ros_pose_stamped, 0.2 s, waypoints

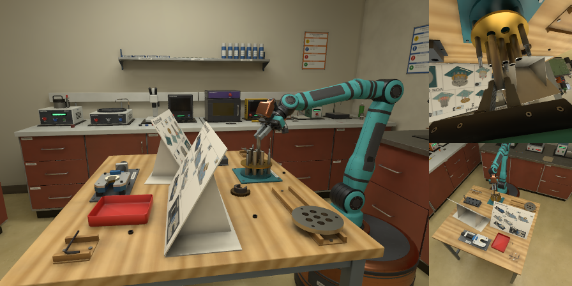R 560 267 1024, 58 57 -58, -70 71 -1, 18. Base. Camera 587 1414 1262, 15 -96 -23, -99 -15 0
pose: {position: {x: 0.5596, y: 0.2675, z: 1.0244}, orientation: {x: -0.339, y: 0.821, z: 0.172, w: 0.426}}
gripper: {position: 0.0177}
base: {forward: 0.0000, left: 0.0000, turn_left: 0.000}

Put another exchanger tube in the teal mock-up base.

pose: {position: {x: 0.5599, y: 0.2684, z: 1.0152}, orientation: {x: -0.339, y: 0.821, z: 0.172, w: 0.427}}
gripper: {position: 0.0088}
base: {forward: -0.0002, left: 0.0000, turn_left: 0.000}
